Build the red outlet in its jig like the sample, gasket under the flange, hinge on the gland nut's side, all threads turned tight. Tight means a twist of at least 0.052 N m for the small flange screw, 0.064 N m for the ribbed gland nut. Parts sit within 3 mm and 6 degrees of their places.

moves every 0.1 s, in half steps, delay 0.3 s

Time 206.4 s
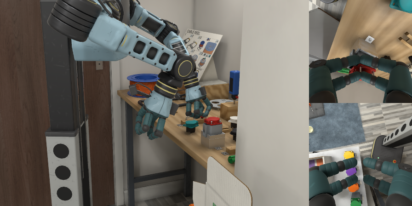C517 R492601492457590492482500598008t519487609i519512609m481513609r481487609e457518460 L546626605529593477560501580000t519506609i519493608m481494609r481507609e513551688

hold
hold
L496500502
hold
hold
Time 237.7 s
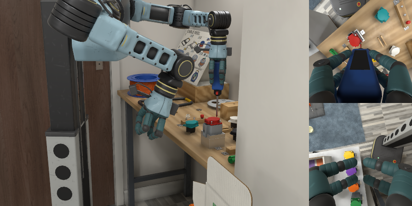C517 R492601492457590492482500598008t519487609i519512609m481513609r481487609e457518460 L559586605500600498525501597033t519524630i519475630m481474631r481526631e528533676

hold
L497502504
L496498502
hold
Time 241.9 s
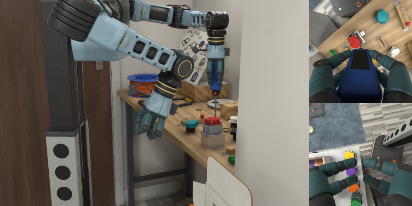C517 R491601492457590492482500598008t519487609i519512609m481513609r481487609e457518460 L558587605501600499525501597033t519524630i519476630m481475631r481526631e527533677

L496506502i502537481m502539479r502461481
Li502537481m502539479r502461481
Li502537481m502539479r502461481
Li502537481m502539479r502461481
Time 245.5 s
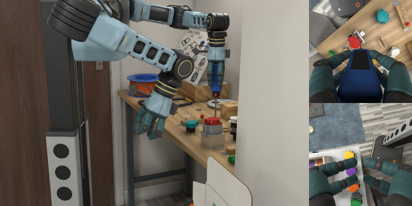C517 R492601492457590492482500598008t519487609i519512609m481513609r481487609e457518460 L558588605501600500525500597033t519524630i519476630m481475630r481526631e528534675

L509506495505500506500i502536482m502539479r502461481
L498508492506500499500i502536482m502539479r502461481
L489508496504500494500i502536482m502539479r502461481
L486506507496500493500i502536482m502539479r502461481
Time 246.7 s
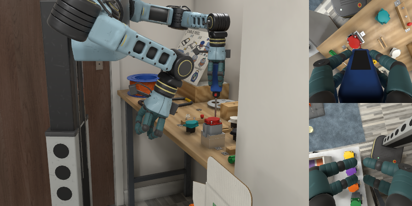C517 R492601492457590492482500598008t519487609i519512609m481513609r481487609e457518460 L558588606499600498525503597033t519525630i519476630m481475630r481526631e527534677

L505506515492500506500i502536482m502539479r502461481
L505506506496500506500i502536482m502539479r502461481
L501506497502500504500i502536482m502539479r502461481
L496506496504500500500i502536482m502539479r502461481
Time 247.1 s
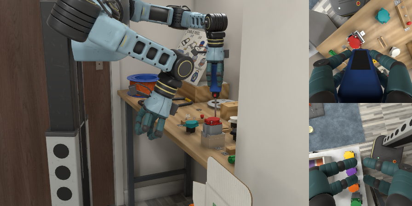C517 R491601492457590492482500598008t519487609i519512609m481513609r481487609e457518460 L557588605502600498525501597033t519525630i519476630m481475630r481526631e527534677

Li503536482m502539479r503461481
Li503536482m502539479r503461481
Li503536482m502539479r503461481
Li503536482m502539479r503461481
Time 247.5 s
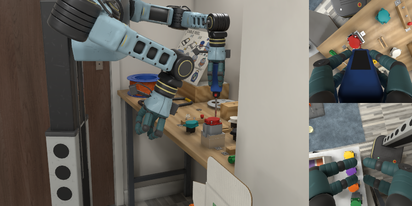C517 R492601492457590492482500598008t519487609i519512609m481513609r481487609e457518460 L558588606500600497525503597033t519525630i519476630m481475630r481526631e527534677

Li503536482m502539479r503461481
Li503536482m502539479r503461481
Li503536482m502539479r503461481
L500506504496500502500i503536482m503539479r503461481
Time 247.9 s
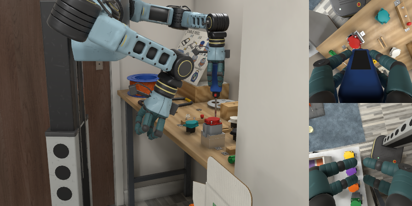C517 R491601492457590492482500598008t519487609i519512609m481513609r481487609e457518460 L558588606501600498525501597033t519525630i519476630m481475630r481526631e527534677

L502506508496500504500i503536482m503539479r503461481
L503506501500500504500i503536482m503539479r503461481
L499506494506500504500i503536482m503539479r503461481
L494506492507500496500i503536482m503539479r503461481
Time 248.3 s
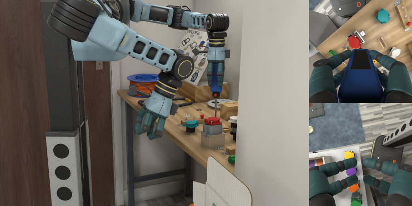C517 R492601492457590492482500598008t519487609i519512609m481513609r481487609e457518460 L558588606500600498525502597033t519525630i519476630m481475630r481526631e527534677

L487506497503500492500i503536482m503539479r503461481
L488506508496500493500i503536482m503539479r503461481
L497506517491500500500i503536482m503539479r503461481
L507506514495500507500i503536482m503539479r503461481
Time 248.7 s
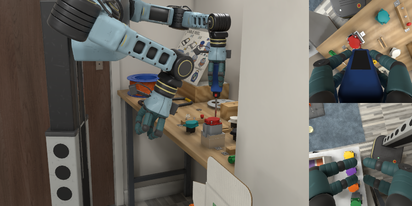C517 R492601492457590492482500598008t519487609i519512609m481513609r481487609e457518460 L558588605499600499525501597033t519525630i519476630m481475630r481526631e528534675

L511506504501500511500i503536482m503539479r503461481
L502506495507500505500i503536482m503539479r503461480
L490506489507502496500i503536482m503539479r503461480
L484506499503500492500i503536482m503539479r503461480
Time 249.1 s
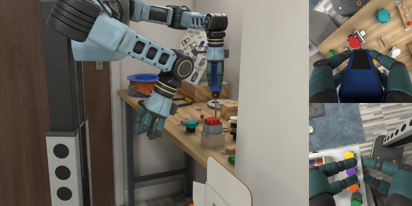C517 R491601492457590492482500598008t519487609i519512609m481513609r481487609e457518460 L558588606502600497525502597033t519525630i519476630m481475630r481526631e526534678

L484506508496500493500i503536482m503539479r503461480
L496506513494500501500i503536482m503539479r503461480
L507506510495500507500i503536482m503539479r503461480
L511506499502500508500i503536482m503538479r503461480
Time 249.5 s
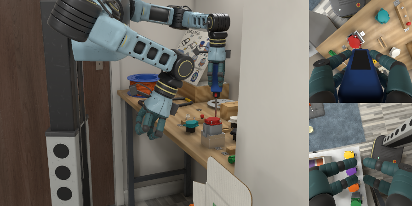C517 R492601492457590492482500598008t519487609i519512609m481513609r481487609e457518460 L558588605501600500525500597033t519525630i519476630m481475630r481526631e527534676

L506506490507500505500i503536482m503538479r503461480
L494506492507500496500i503536482m503538479r503461480
L486506498503500492500i503536482m503538479r503461480
L488506506499500494500i503536482m503538479r503461480
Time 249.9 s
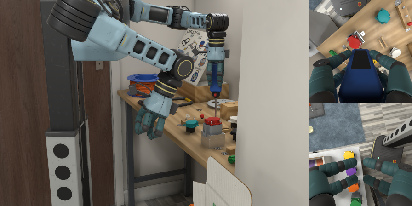C517 R491601492457590492482500598008t519487609i519512609m481513609r481487609e457518460 L558588606500600497525503597033t519525630i519476630m481475630r481526631e527535677

L496506509496500500500i503536482m503538479r503461480
L502506508i503536482m503538479r503461480
L502506504498500505500i503536482m503538479r503461480
L501506502t499477492i503536482m503538479r503461480
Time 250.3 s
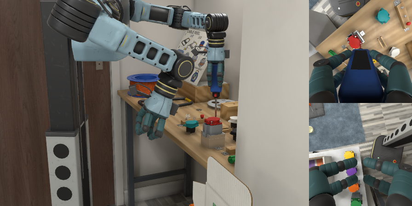C517 R492601492457590492482500598008t519487609i519512609m481513609r481487609e457518460 L558588605502600500525500597033t519525630i519476630m481475630r481526631e527534676

Li503536482m503538479r503461480
Li503536482m503538479r503461480
Li503536482m503538479r503461480
Li503536482m503538479r503461480
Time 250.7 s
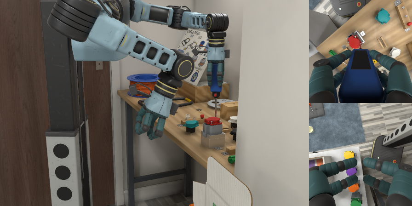C517 R492601492457590492482500598008t519487609i519512609m481513609r481487609e457518460 L558588606501600498525502597033t519525630i519476630m481475630r481526631e527534677

Li503536482m503538479r503461480
L492506502500500496500i503536482m503538479r503461480
L488506504i503536482m503538479r503461480
L493506508496500497500i503536482m503538479r503461480
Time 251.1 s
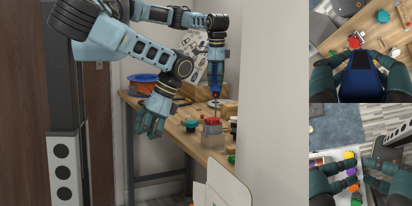C517 R491601492457590492482500598008t519487609i519512609m481513609r481487609e457518460 L558588606500600498525501597033t519525630i519476630m481475630r481526631e527534677

L504506512493500504500i503536482m503538479r503461480
L510506506497500508500i503536482m503538479r503461480
L510506497505502509500i503536482m503538479r503461480
L500506491508500503500i503536482m503538479r503461480
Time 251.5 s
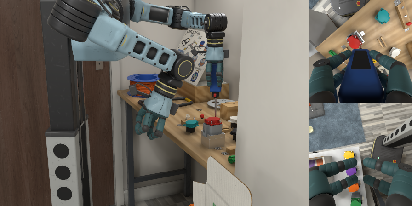C517 R492601492457590492482500598008t519487609i519512609m481513609r481487609e457518460 L557588606502600498525501597033t519525630i519476630m481475630r481526631e527534678

L488506490506502495500i503536482m503538480r503461480
L486506503501500493500i503536482m503538480r503461480
L489506514493500495500i503536482m503538480r503461480
L502506517493500504500i503536482m503538480r503461480
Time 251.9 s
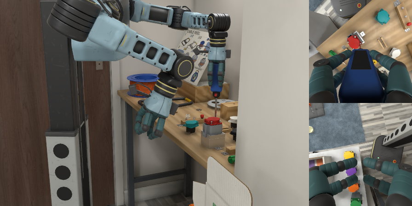C517 R491601492457590492482500598008t519487609i519512609m481513609r481487609e457518460 L558588606499600498525502597033t519525630i519476630m481475630r481526631e527534676

L512506510496500509500i503536482m503538480r503461480
L509506495504500507500i503536482m503538480r503461480
L502506486510500502500i503536482m503538480r503461480e515494472
L488506490506500495500i503536482m503538480r503461480e507494487
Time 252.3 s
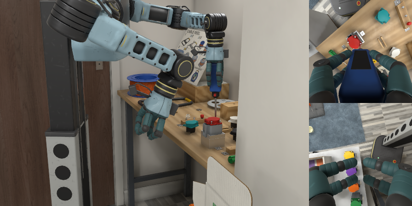C517 R491601492457590492482500598008t519487609i519512609m481513609r481487609e457518460 L557588606502600497525502597033t519525630i519476630m481475630r481526631e526535678

L482506500500500491500i503536482m503538480r503461480
L488506513494500496500i503536482m503538480r503461480
L497506517490500503500i503536482m503538480r503461480
L508506512497500508500i503536482m503538480r503461480
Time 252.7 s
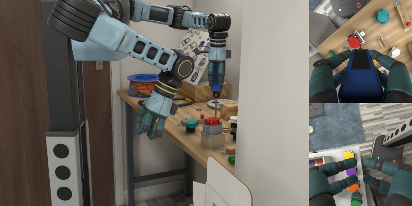C517 R492601492457590492482500598008t519487609i519512609m481513609r481487609e457518460 L558588605500600500525500597033t519525630i519476630m481475630r481526631e528534676

L509506500505500509500i503536482m503538480r503461480
L503506492508500503500i503536482m503538480r503461480
L492506493506500495500i503536482m503538480r503461480
L490506503500500491500i503536482m503538480r503461480
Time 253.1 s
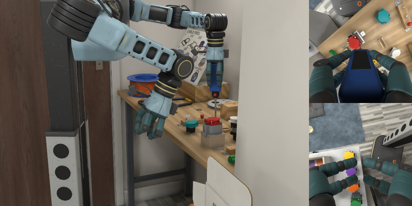C517 R491601492457590492482500598008t519487609i519512609m481513609r481487609e457518460 L557588607501600496525503597033t519525630i519476630m481475630r481526631e526534678

L495506512493500495500i503536482m503538480r503461480
L504506512493500504500i503536482m503538480r503461480
L511506504498500510500i503536482m503538480r503461480
L507506492505500506500i503536482m503538480r503461480
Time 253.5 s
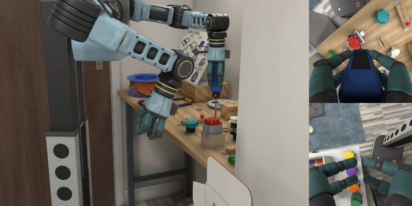C517 R492601492457590492482500598008t519487609i519512609m481513609r481487609e457518460 L558588605501600500525500597033t519525630i519476630m481475630r481526631e527534677

L497506486510500502500i503536482m503538480r503461480
L492506493505500497500i503536482m503538480r503461480
L491506505500500496500i503536482m503538480r503461480
L494506510496500497500i503536482m503538480r503461480
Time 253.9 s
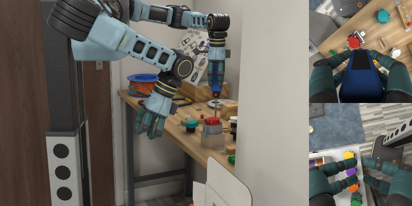C517 R491601493457590492482500598008t519487609i519512609m481513609r481487609e457518460 L559588606499600497525503597033t519525630i519476630m481475630r481526631e527534677

Li503536482m503538480r503461480
Li503536482m503538480r503461480
Li503536482m503538480r503461480
Li503536482m503538480r503461480
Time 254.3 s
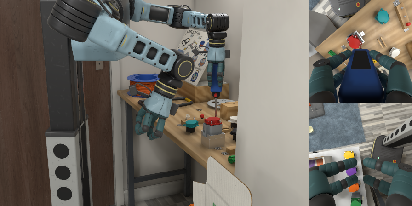C517 R492601492457590492482500598008t519487609i519512609m481513609r481487609e457518460 L558588605501600500525500597033t519525630i519476630m481475630r481526631e527534676

Li503536482m503538480r503461480
Li503536482m503538480r503461480
Li503536482m503538480r503461480
L501506502502500504500i503536482m503538480r503461480
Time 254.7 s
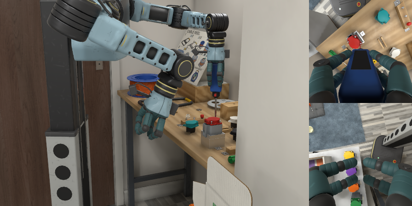C517 R492601492457590492482500598008t519487609i519512609m481513609r481487609e457518460 L558588606501600498525501597033t519525630i519476630m481475630r481526631e527534677

L503506501503500505500i503536482m503538480r503461480
L496506500503500501500i503536482m503538480r503461480
L488506499502500495500i503536482m503538480r503461480
L488506506496500493500i503536482m503538480r503461480
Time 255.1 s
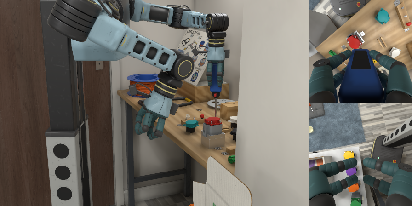C517 R491601492457590492482500598008t519487609i519512609m481513609r481487609e457518460 L558588606501600499525501597033t519525630i519476630m481475630r481526631e527534677

L493506513492500497500i503536482m503538480r503461480
L505506513494500505500i503536482m503538480r503461480
L512506505498500510500i503536482m503538480r503461480
L509506495505500506500i503536482m503538480r503461480
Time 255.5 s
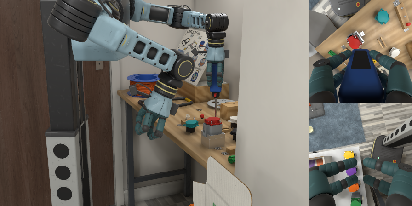C517 R492601492457590492482500598008t519487609i519512609m481513609r481487609e457518460 L557588605502600499525500597033t519525630i519476630m481475630r481526631e527534677

L499506489509500500500i503536482m503538480r503461480
L489506496505502493500i503536482m503538480r503461480
L486506507498500492500i503536482m503538480r503461480
L494506514493500499500i503536482m503538480r503461480
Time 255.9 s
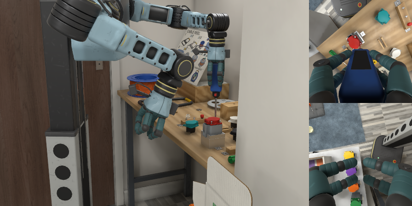C517 R491601492457590492482500598008t519487609i519512609m481513609r481487609e457518460 L558588606499600497525503597033t519525630i519476630m481475630r481526631e527534677

L504506516492500506500i503536482m503538480r503461480
L507506505500500509500i503536482m503538480r503461480
L505506493507500505500i503536482m503538480r503461480
L495506489509500500500i503536482m503538480r503461480
